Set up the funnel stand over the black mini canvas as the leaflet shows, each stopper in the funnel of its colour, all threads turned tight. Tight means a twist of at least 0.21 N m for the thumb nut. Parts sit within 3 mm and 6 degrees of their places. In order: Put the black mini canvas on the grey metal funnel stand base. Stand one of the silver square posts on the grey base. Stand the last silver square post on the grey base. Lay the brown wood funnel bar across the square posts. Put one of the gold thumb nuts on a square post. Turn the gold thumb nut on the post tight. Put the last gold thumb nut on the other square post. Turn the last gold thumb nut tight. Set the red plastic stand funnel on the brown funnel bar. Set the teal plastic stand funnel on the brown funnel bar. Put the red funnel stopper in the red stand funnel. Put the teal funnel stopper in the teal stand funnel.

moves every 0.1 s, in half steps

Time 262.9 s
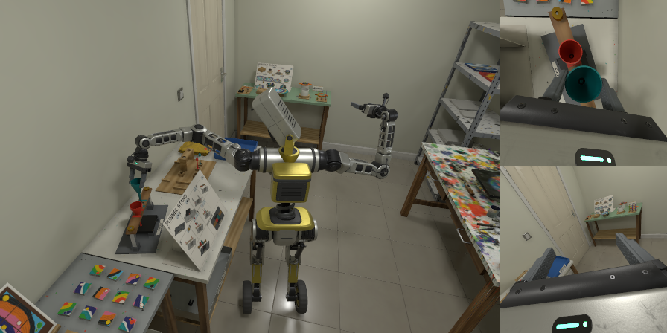C533 R659649648464509593593514535110e679714579 L367722540480590461411500545058e436679602

L500566500
L500572500
L500568500
L500552500
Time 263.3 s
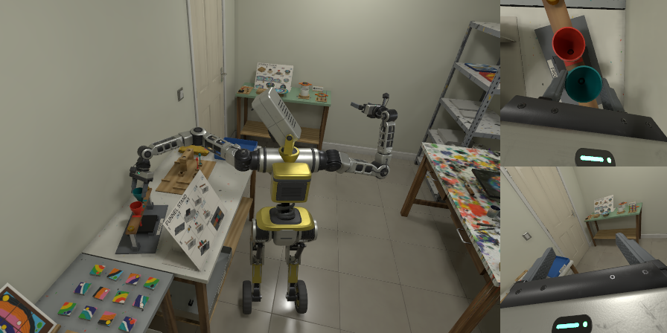C533 R659649648464509593593514535110e679714579 L367737540481590462411500545058e436684603

L500536500
L500528500
L500524500
L500514500
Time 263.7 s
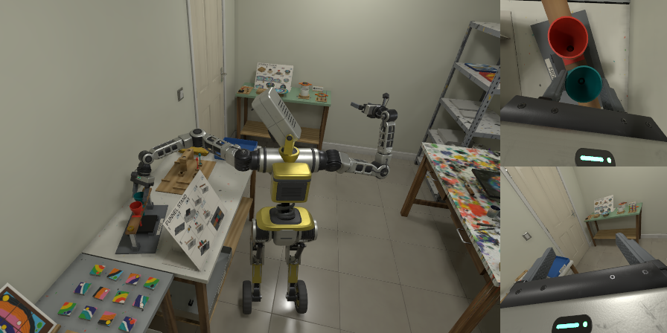C533 R659649648464509593593514535110e679714579 L367743540481590462411500545058e436686603

hold
hold
L500500502502500500515
hold
hold
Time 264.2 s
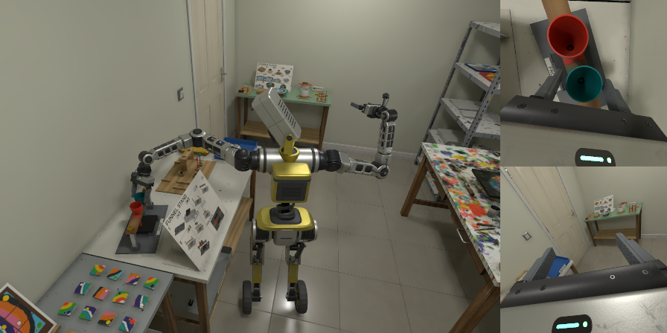C533 R659649648464509593593514535110e679714579 L367743540481591462411500545073e436686603

hold
L500496500
L504472507
L509450521498502500473
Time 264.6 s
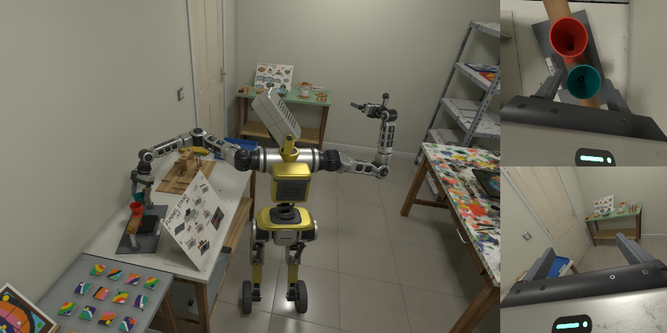C533 R659649648464509593593514535110e679714579 L368739541481590462411500545073e436685604

L519446545498512500500
L528456568500528498500
L535482592500546498500
L542506611500560500500
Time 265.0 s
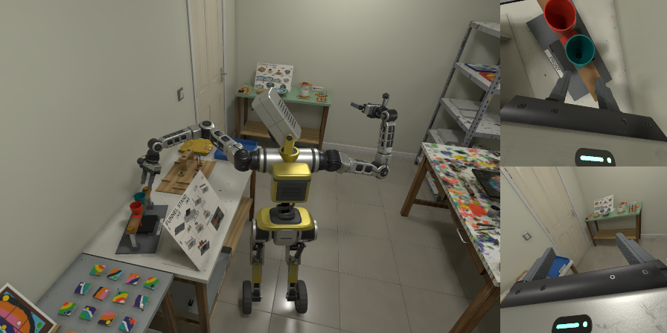C533 R659649648464509593593514535110e679714579 L373732554474590466422500562046e446679615

L544518621500566500500
L547520623500566498500
L547520623500568498500
L548520622500568498500
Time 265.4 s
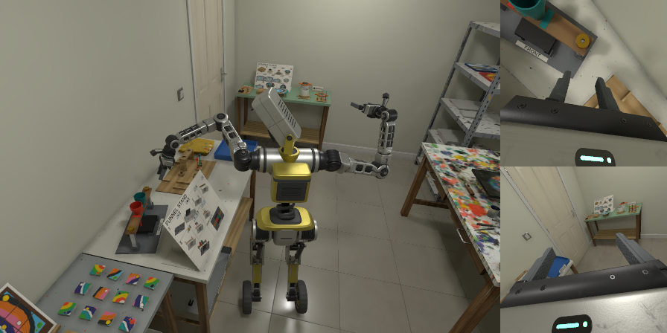C533 R659649648464509593593514535110e679713579 L384736584460590485467501594046e466672626

L548520622500568498500
L548520622500568498500
L548520622500568498500
L551520624502568498500
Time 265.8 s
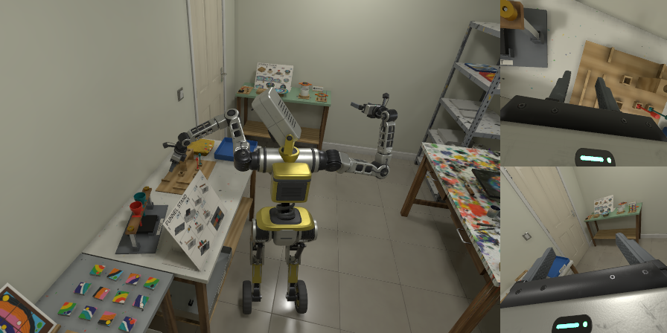C533 R659649648464509593593514535110e679713579 L394740607458591503511501599046e481668630

L553520623502568498500
L553518623500566498500
L553518623500566498500
L554520621500568498500
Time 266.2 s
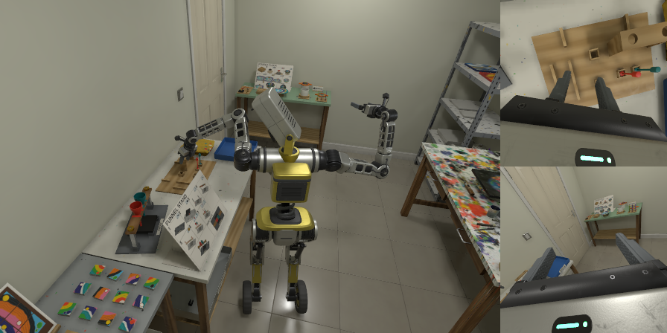C533 R659649648464509593593514535110e679714579 L407745637468591525563501578046e491668632

L556520620502568498500
L553520617502566498500
L544526603502556500500
L533534583500542500500
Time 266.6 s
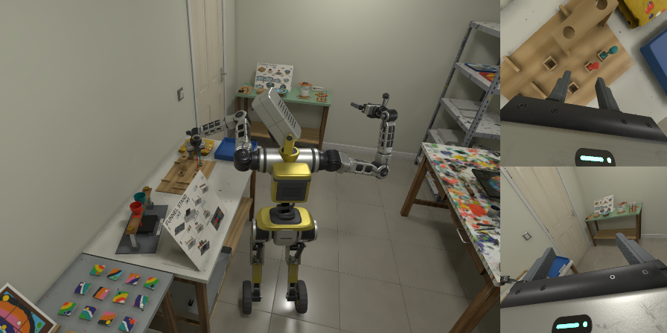C533 R659649648464509593593514535110e679714579 L417749659481591536589500546046e494671633

L518546560500526500500
L503554538502512500500
L493556524
L492548518500500500500
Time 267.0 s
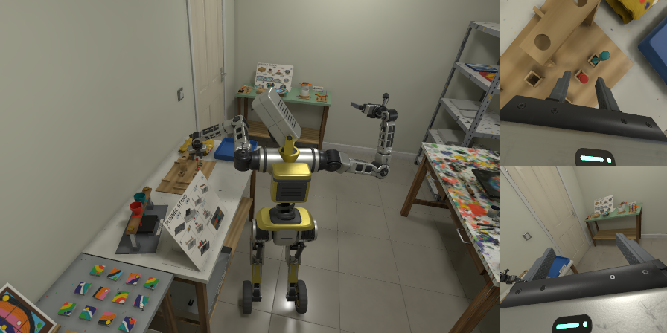C533 R659649648464509593593514535110e679714579 L419760669486591538594500535046e491679635

L496526509
L498508502
hold
hold
L502502498500500500489
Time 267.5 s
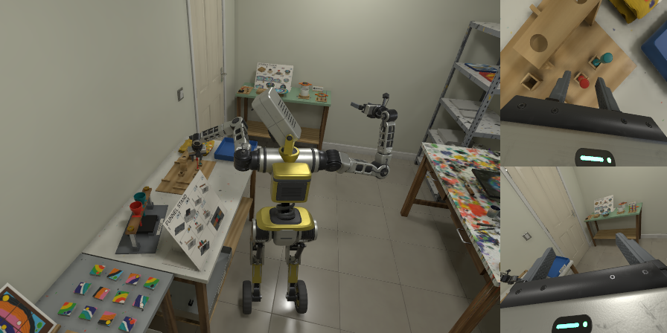C533 R659649648464509593593514535110e679714579 L418764670486591538594500535045e490682635

L502504498500500500465
L502502500
hold
hold
L500498500
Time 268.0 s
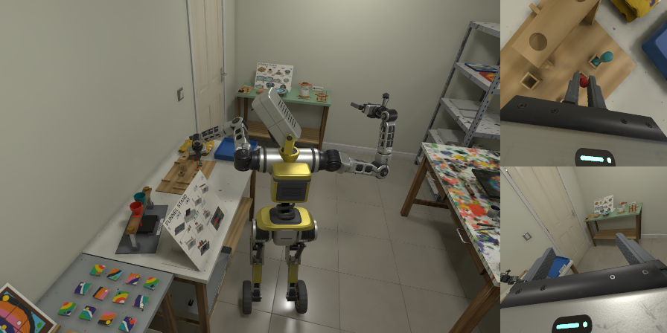C533 R659649648464509593593514535110e679714579 L418764670486591538594500535015e490682635

L500480500e497480497
L500456500e503468495
L496434493500496498500
L492420481500492500500
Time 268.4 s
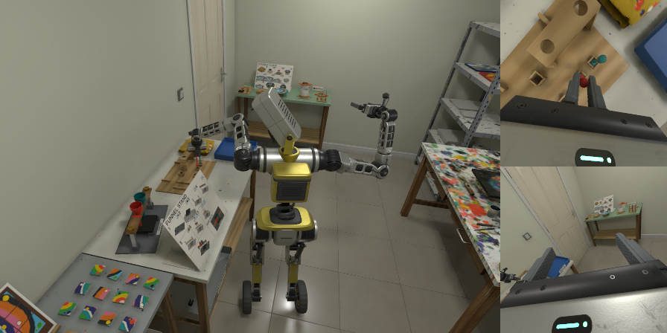C533 R659649648464509593593514535110e679713579 L418753669486592538593500537015e491676634

L484410458500482500500
L477408437500472500500
L472410424500466500500
L469414419500462498500
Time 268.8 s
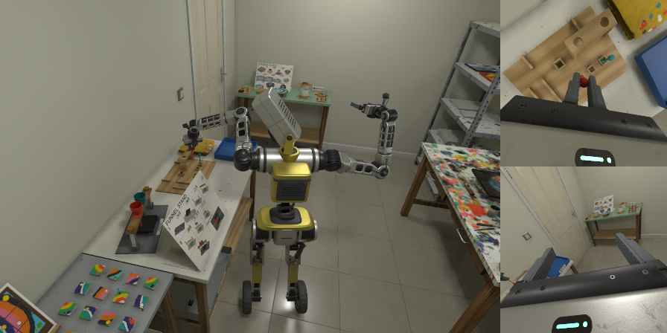C533 R659649648464509593593514535110e679714579 L414736657479591535585500552015e494666631

L466420413498460498500
L465426408498458500500
L463436402500454500500
L462446396500452500500
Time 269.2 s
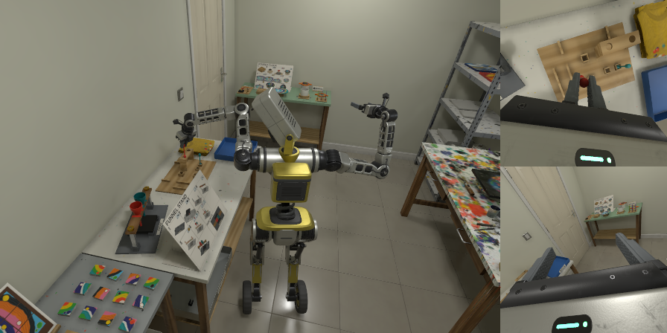C533 R659649648464509593593514535110e679714579 L405718634468591525561499580015e494658628

L460460390498450500500
L460470386498448500500e469488489
L459478382500448500500
L458482380500448500500
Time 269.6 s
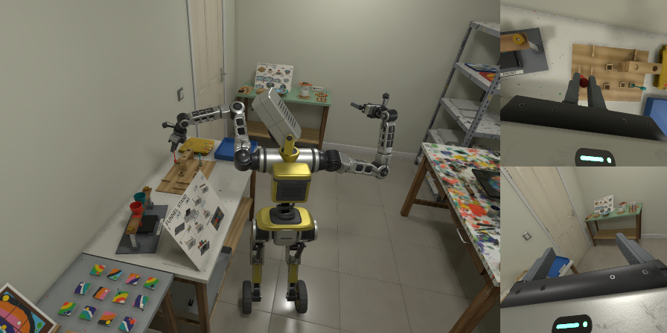C533 R659649648464509593593514535110e679714579 L397712612462592513531499595015e487655625

L460486380498448500500
L461490382498446500500
L461494382498446500500
L461498382500446500500
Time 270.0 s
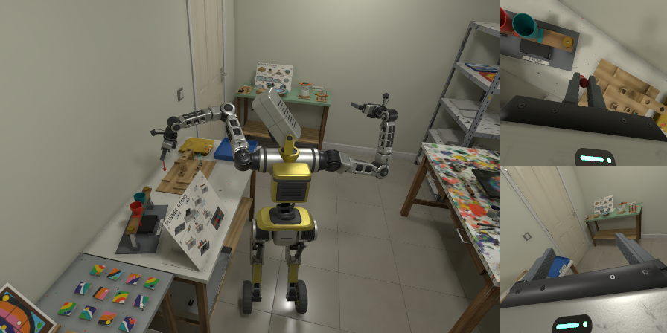C533 R659649648464509593593514535110e679714579 L387710583461592494486500599015e474657623

L460502380500446500500
L462504379498446500500
L463508381498448500500
L463510383498448502500
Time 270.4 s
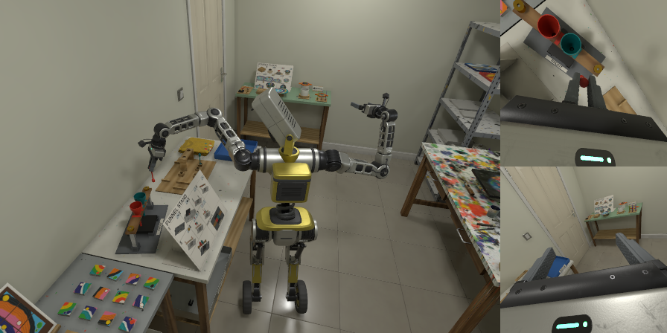C533 R659649648464509593593514535110e679714579 L379711557466592479448500586015e456661615

L465512383498446502500
L465516383500446500500
L466518387500450500500
L470520394500454500500
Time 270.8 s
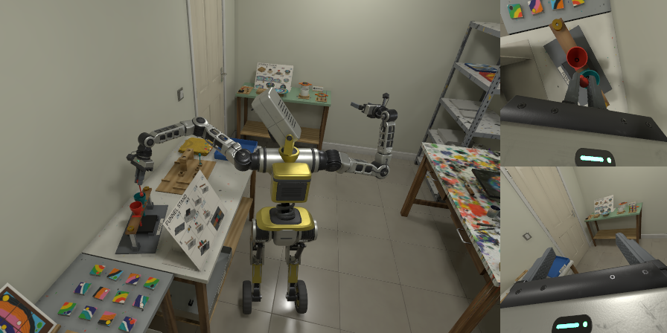C533 R659649648464509593593514535110e679714579 L372715532477592468419501559015e439668601

L477516417498462502500
L485512444498474502500
L492504473500486500500
L496502493500496500500
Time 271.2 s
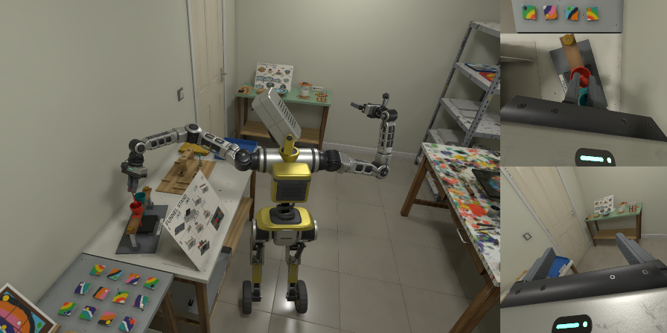C533 R659649648464509593593514535110e679714579 L369717522483592464411500545015e431673590

L500500500
hold
L500502500
L498512502
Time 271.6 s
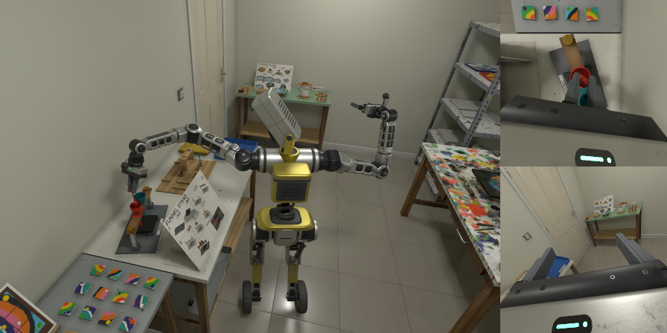C533 R659649648464509593593514535110e679714579 L369717522482592464411500545015e432673590

L498526502
L498544502
L500554500
L500552500
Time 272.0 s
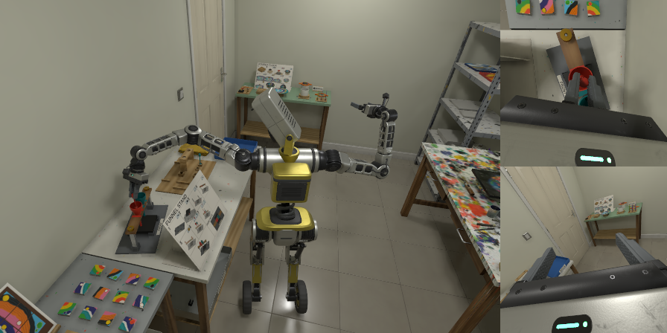C533 R659649648464509593593514535110e679714579 L368725522482592464411500545015e431675591

L500544500
L500534500
L500524500
L500512500
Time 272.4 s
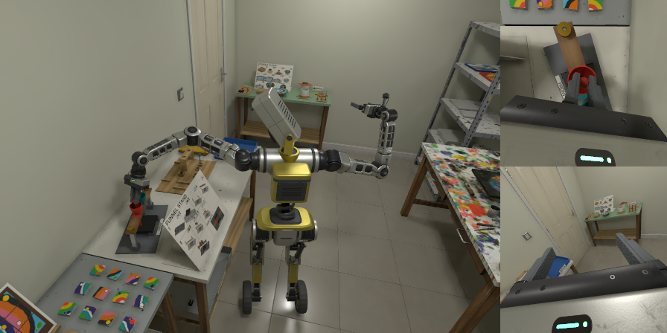C533 R659649648464509593593514535110e679714579 L368734522482592464411500545015e431677591

L500504500
hold
hold
L500500500500500500519
hold
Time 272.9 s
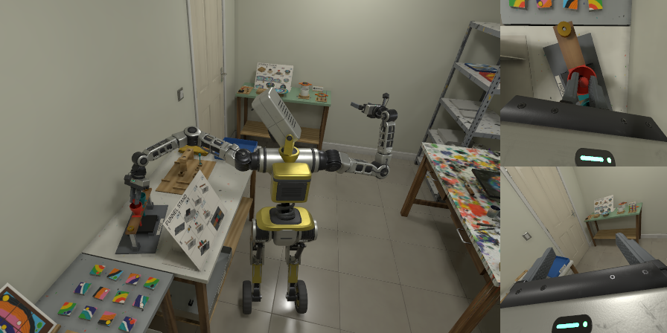C533 R659649648464509593593514535110e679714579 L368734522482592464411500545019e431677591

hold
hold
L500494502
L504474509
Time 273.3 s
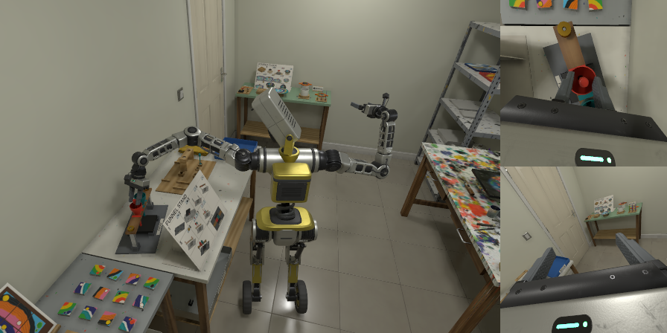C533 R659649648464509593593514535110e679714579 L368733522482592464411500545034e431677591

L508452519500500500511
L515446538500508500500
L522454559500520500500
L528480586500534500500
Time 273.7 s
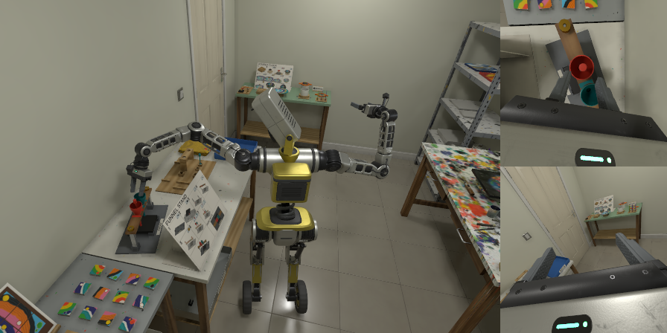C533 R659649648464509593593514535110e679714579 L371723530479592465414500551045e436672598

L533508607500544500500
L535522615500550500500
L537522617500552500500
L537522617500552500500
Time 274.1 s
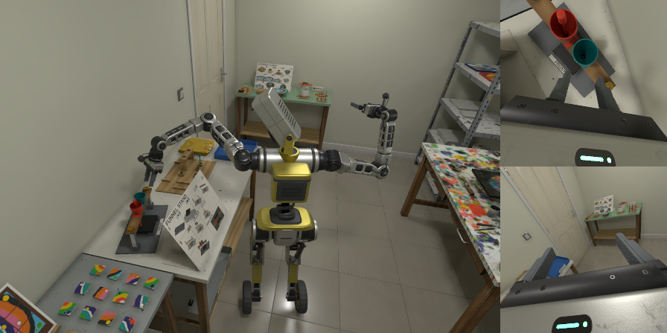C533 R659649648464509593593514535110e679713579 L379726554468591475438500578045e452666614

L537522617500550500500
L537522617500550500500
L537522617502552500500
L537522619502552500500
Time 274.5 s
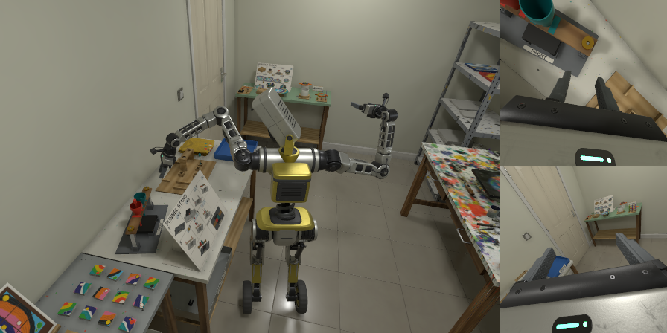C533 R659649648464509593593514535110e679713579 L387731580460591489472500596045e468661622

L537522619500552500500
L539522618500552500500
L539522618500550500500
L539522618502550500500
